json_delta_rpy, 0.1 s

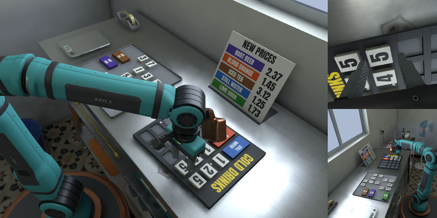R 376 -336 57, 0 0 -100, -3 100 0, 50. Camera 32 -649 730, 46 54 -70, 76 -65 0

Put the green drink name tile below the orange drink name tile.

{"arm": {"position": {"x": -0.3, "y": 21.9, "z": 3.5}, "rotation": {"roll": 0.0, "pitch": 0.0, "yaw": 2.8}}}
